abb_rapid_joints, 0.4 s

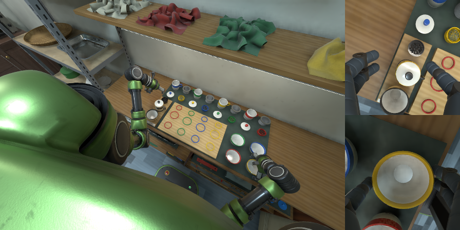R joints 26 -16 129 24 -80 130, 397 -343 893, 7 -16 -99, -92 -40 0, 91, tips 0 -55 145, 12 53 147, -12 53 147. L joints 34 14 118 49 -113 94, 523 406 1020, 36 12 -93, 31 -95 0, 76, tips 0 47 146, 12 -45 147, -12 -45 147. Torso joints 640. Base. Camera 92 34 1630, 45 25 -86, 49 -87 0
T_ROB_R: MoveAbsJ [26.3,-15.8,129.4,24.4,-80.2,129.9], vmax, fine, tool0;
T_ROB_R: g_MoveTo 90.6;
T_ROB_R: Set_thumb [0.0,-54.6,145.5];
T_ROB_R: Set_index [11.5,53.2,146.6];
T_ROB_R: Set_middle [-11.5,53.2,146.6];
T_ROB_L: MoveAbsJ [33.6,14.1,117.7,49.3,-113.3,94.3], vmax, fine, tool0;
T_ROB_L: g_MoveTo 75.8;
T_ROB_L: Set_thumb [0.0,47.4,145.6];
T_ROB_L: Set_index [11.5,-45.5,146.7];
T_ROB_L: Set_middle [-11.5,-45.5,146.7];
Set_torso [640.1];
Set_base [0.0,0.0,0.0];

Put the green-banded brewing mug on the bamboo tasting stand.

T_ROB_R: MoveAbsJ [26.4,-16.1,129.1,24.5,-79.6,129.5], vmax, fine, tool0;
T_ROB_R: g_MoveTo 87.0;
T_ROB_R: Set_thumb [0.0,-51.8,145.5];
T_ROB_R: Set_index [11.5,49.8,146.5];
T_ROB_R: Set_middle [-11.5,49.7,146.5];
T_ROB_L: MoveAbsJ [33.1,14.5,117.5,50.0,-113.2,94.1], vmax, fine, tool0;
T_ROB_L: g_MoveTo 75.9;
T_ROB_L: Set_thumb [0.0,47.2,146.0];
T_ROB_L: Set_index [11.5,-45.8,146.7];
T_ROB_L: Set_middle [-11.5,-45.8,146.7];
Set_base [0.0,-0.1,0.0];
